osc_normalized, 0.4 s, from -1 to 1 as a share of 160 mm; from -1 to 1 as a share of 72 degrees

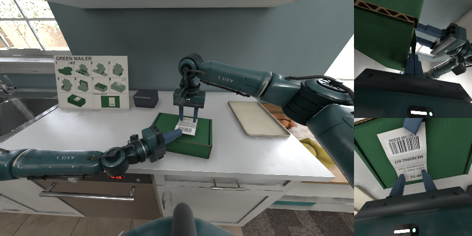R 514 -27 1003, 7 -1 -100, 18 98 0, 44. L 423 13 1004, 62 -79 -5, 5 -2 100, 0. Base. Head 2 37. Camera 116 4 1302, 80 3 -60, 4 -100 0

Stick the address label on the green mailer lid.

[0.000, 0.000, 0.000, 0.000, 0.000, 0.000, 0.21, 0.002, -0.001, 0.010, 0.000, 0.000, 0.000, 0.77, 0.000, 0.000, 0.000, 0.000, 0.000]
